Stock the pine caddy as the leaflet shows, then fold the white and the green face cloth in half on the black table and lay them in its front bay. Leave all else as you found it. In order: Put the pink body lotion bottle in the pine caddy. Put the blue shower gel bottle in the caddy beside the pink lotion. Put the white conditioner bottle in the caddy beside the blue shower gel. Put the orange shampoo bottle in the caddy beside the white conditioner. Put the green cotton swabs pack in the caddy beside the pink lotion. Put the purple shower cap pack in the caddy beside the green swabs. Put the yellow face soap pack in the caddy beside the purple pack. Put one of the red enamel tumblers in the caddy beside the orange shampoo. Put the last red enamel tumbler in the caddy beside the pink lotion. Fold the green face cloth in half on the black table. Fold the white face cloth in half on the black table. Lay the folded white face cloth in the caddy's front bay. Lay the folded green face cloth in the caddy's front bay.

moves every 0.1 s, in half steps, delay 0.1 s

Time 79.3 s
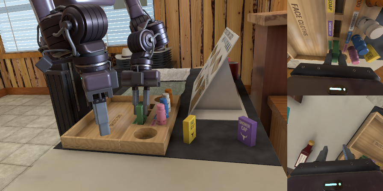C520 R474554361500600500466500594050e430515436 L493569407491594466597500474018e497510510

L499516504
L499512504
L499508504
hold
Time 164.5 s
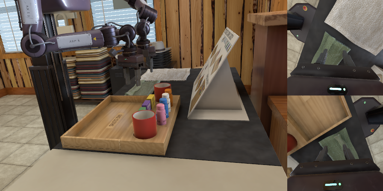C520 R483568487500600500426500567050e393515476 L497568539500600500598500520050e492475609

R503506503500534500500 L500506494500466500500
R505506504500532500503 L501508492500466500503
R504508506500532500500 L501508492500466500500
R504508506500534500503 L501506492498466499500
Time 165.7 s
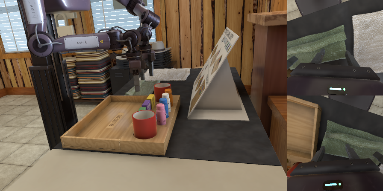C520 R487574491500600500494500600069e399515476 L498573534499600500555501584069e488483605

R502506505500530500500 L501506492501470498500
R501506503500526500503 L500504494500474500503
R501506503501522498500 L500504496500478500500
R501504503501518498500 L500504496500482500500
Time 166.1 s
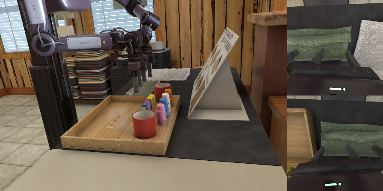C520 R488575492500600500518500598072e401515478 L499575532500600500533500594072e488484602

R501506503500512500500 L499508497500488500500
R501508503500508500500 L498508499500492500500
R499512502500504500500 L498510499
R498514499500502500500 L498514499500498500500
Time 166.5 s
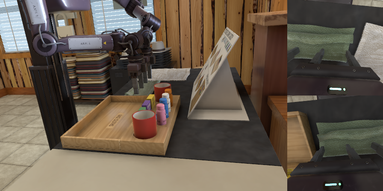C520 R488578492500600500525500597072e402515479 L499577532500600500527500596072e487486602

R498516499 L498516499
R498516499 L498516499
R498514499 L497514501
R497512501 L498512499
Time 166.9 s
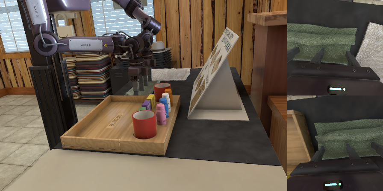C520 R489581492500600500526500597072e402515481 L499581532499600500526500597072e486487601

R497506501
L497502501
hold
hold
R491500501 L490498503
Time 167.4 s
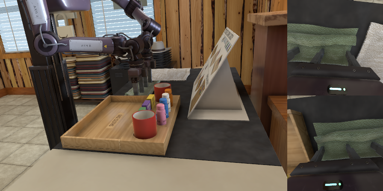C520 R488582492500600500526500597072e402515481 L499582532500600500526500596072e486487601

R484500502 L481498503
R479498505 L476500506
R479498505 L476500506
R481500505 L476500506
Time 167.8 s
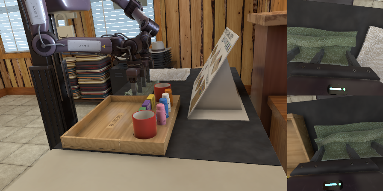C520 R486582493500600500525500597072e399515481 L496582533500600500526500596072e485488602

R481500505 L476500506
R481500505 L476500506
R479500505 L476498506
R479500505 L479498505
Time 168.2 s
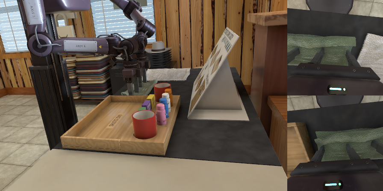C520 R482582494500600500525500597072e396515480 L491582534500600500526500596072e484488604

R481500505 L481500503
R483498504
R484498502 L496500500
hold
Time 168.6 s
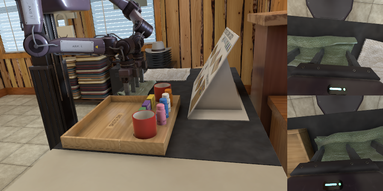C520 R478582495500600500525500597072e392515479 L488582535500600500526500596072e483489605

R496500500
hold
hold
hold
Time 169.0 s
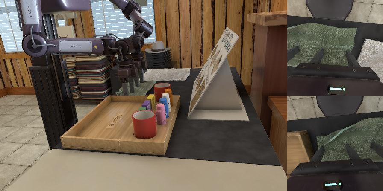C520 R477582495500600500526500597072e392515479 L488582535500600500526500596072e483489605

hold
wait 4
R505500498 L504500500
R512500496 L510500497
R517498496 L515498495
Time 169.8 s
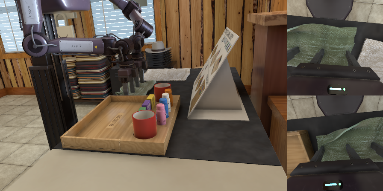C520 R478582495500600500525500597072e392515479 L489582535499600500526500596072e483489605

R517500496 L517498494
R515500495 L517500494
R515498495 L517500496
R515498495 L517498496
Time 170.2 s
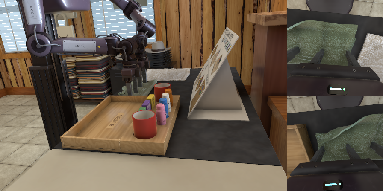C520 R482582494500600500526500597072e396515480 L493582533499600500526500596072e484488603

R515500495 L517498496
R517500496 L517500496e510492491
R517500496 L515500495
R515498495 L513500494
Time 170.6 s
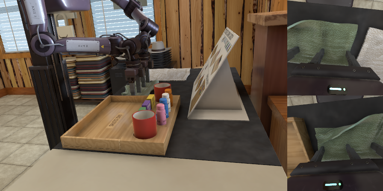C520 R486582493500600500525500597072e399515481 L496582533499600500526500596072e485488602

R510498495 L510500495
R505500498 L505498498
hold
L500500500
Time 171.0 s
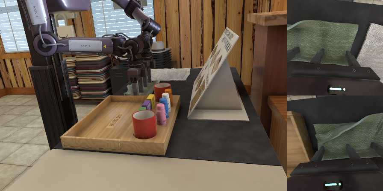C520 R488582492500600500526500597072e401515481 L498582532499600500526500596072e486487601

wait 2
R503500497 L503500499
R508498497 L510498497
R510496497 L512496496
R510496497 L508494497
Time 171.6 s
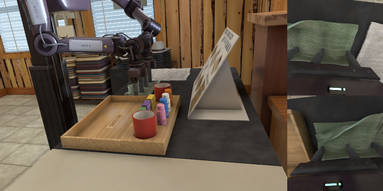C520 R489582492500600500525500597072e402515481 L500582532500600500526500596072e486487600

R505492498 L503486499
R498488499 L498480499
R486490503 L496474500
R479496505 L493470502
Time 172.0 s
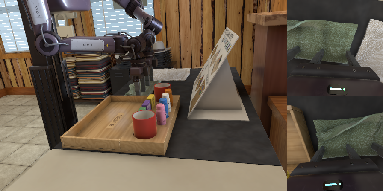C520 R490580492500600500525500597072e403515481 L501579531499600500526500596072e487486600

R478498506 L490466503
R478500506 L490464503
R476500506 L491468501e509486504
R477500504 L493478502e513484501
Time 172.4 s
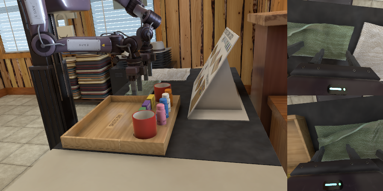C520 R486580493500600500525500597072e399515480 L500572532500600500526500596072e488484602

R477500504 L495488502e509490499
R476500506
R476498506
R476500506
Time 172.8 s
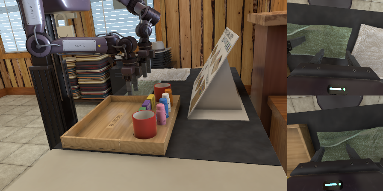C520 R481580494500600500526500597072e395515478 L499569532500600500526500596072e490482603

R478500506
R476500506
R476500506
R476498506
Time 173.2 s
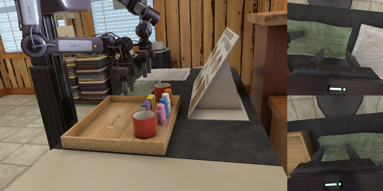C520 R476580495500600500525500597072e390515477 L499569532500600500526500596072e490482603

R476500506
R478500506
R479498505
R481500503
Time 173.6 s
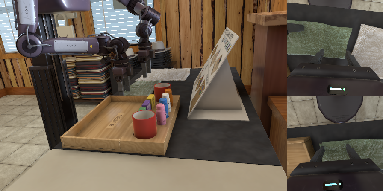C520 R471580497500600500525500597072e387514476 L499569532500600500526500596072e490482603

R490500503
hold
R498498499
hold
R498498499
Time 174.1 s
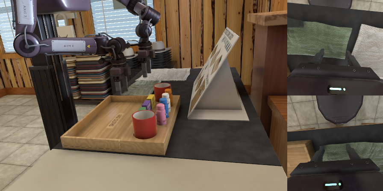C520 R469580497500600500525500597072e385514475 L499569532500600500526500596072e490482603

R498490499 L500498500
R496480499 L504500501500500500497
R500472496 L507500503
R507470492500500500497 L509498506
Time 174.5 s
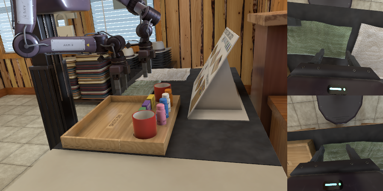C520 R469577497500600500526500597072e385514474 L500570532499600500526500596072e490482603

R521478485 L512498507
R536484475 L514498508
R546488471 L516498508500498500495
R551488469500502500494 L516500508501500498493
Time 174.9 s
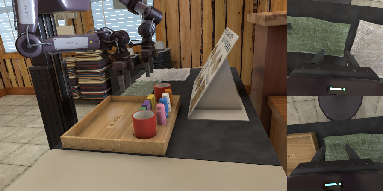C520 R477573492500600500526500597069e391515473 L503569534499600500526500597064e490481604

R554488466 L514500508
R552488467 L512498507500500500500
R546488471 L510498506
R538490474501500498497 L507498505
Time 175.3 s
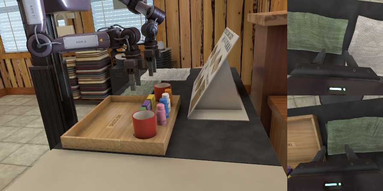C520 R488570485499600500526500596063e401515475 L507569535500600500526500597062e490480604

R527492481 L505498504
R515494489 L502498501500500500497
R507496494498500499500 L500498500500500500497
hold
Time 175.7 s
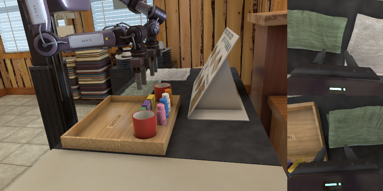C520 R493569482500600500526500597060e405515475 L508569536500600500526500597059e490480604

R498500499
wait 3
B500502500
B500509500
B500520500
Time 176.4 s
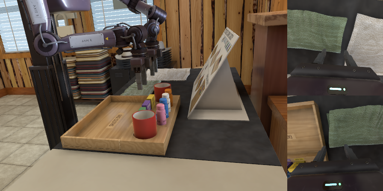C520 R493569482500600500526500597060e405515475 L508569536500600500526500597059e490480605

B500530501
B499539501
B499547501
B499553501
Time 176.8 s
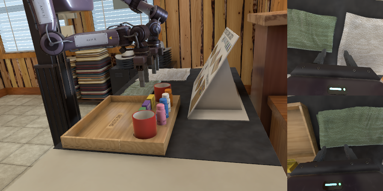C520 R497569496500600500526500597060e409515492 L511569551500600500526500597059e495480622

B499556501
B499558501
B500559500
B500559501
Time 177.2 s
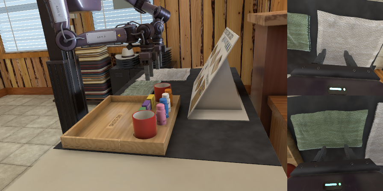C520 R502569518500600500526500597060e414515511 L517569572500600500526500597059e499480641

B499556501
B499551501
B500545501
B500537501
